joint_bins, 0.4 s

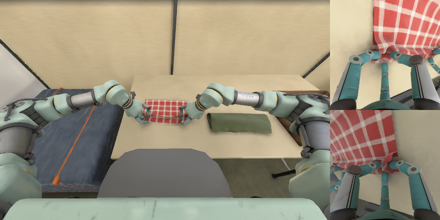R joints 78 44 -90 119 -127 74 14, 462 -106 21, 17 37 -91, -72 -59 -37, 27, tips 0 -22 146, 18 11 146, -19 11 147. L joints 72 45 -82 116 -127 80 -7, 471 112 22, 15 -38 -91, 55 -74 39, 28, tips 0 22 146, 19 -11 146, -19 -11 147. Torso joints 278. Base. Head 0 50. Camera 102 0 529, 64 0 -77, 0 -100 0

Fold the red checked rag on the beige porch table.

137 136 129 133 140 132 123 53 128 128 128 128 128 128 128 128 128 135 136 131 133 137 134 123 55 128 128 128 128 128 129 128 128 128 128 128 128 128 128 128
